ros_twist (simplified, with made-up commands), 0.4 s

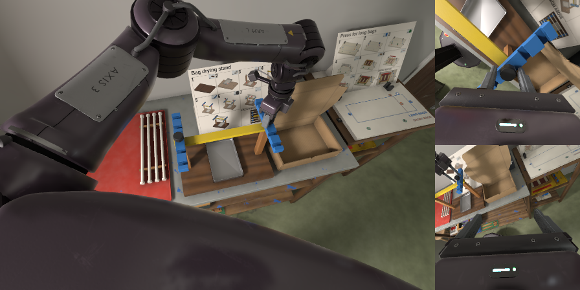R 320 -525 404, 65 42 -64, 33 -91 -26, 110. L 557 -30 268, 0 0 -100, 93 -37 0, 43. Base. Head 17 60. Camera 118 16 806, 47 15 -87, 30 -96 0

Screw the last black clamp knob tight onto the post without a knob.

right_twist: {linear: {x: 0.000, y: 0.000, z: 0.000}, angular: {x: 0.00, y: 0.00, z: 0.00}}
right_gripper: {position: 0.110}
left_twist: {linear: {x: -0.001, y: -0.002, z: 0.000}, angular: {x: 0.01, y: 0.00, z: 2.22}}
left_gripper: {position: 0.043}
cmd_vel: {linear: {x: 0.000, y: 0.000}, angular: {z: 0.000}}
head: {pan: 0.00, tilt: 0.00}
